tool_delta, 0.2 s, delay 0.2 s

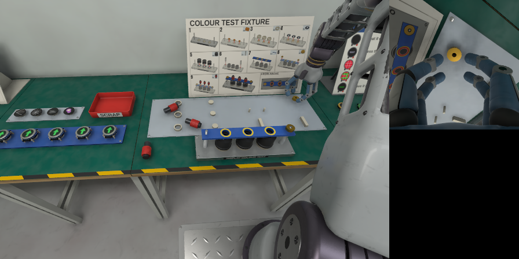R 453 506 613, 0 100 0, 58 0 -82, 34, tips 18 -25 146, 18 25 146, -18 25 147, -18 -24 147. Base. Head -4 51. Camera 546, 0 78 63, 100 0 0

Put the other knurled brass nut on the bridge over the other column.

R500500522500500500501t500501499i500501500m500500500r500500500 B500500500
